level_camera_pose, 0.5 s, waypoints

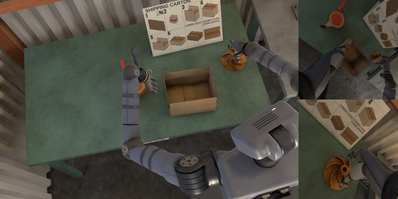R 278 1602 898, 0 100 -1, -36 1 93, 86, tips 15 -4 125, 23 96 126, 6 98 126, -10 40 66, -21 39 60. L -86 1336 658, 91 38 17, 40 -91 -12, 28, tips 56 -104 74, 27 -141 100, 4 -153 103, -18 -145 97, -40 -123 85. Base. Camera 1674, -11 92 37, 99 12 0
R570900474500600499464501593086t500500500i500500500m500500500r500500500l500500500 L479834414591538517540409488028t500500500i500500500m500500500r500500500l500500500 B500500500

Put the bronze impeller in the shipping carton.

R570908475500600500464500593084t500495499i500495499m500491500 L479834414591538517540409488029t500501501i501497496r500500499
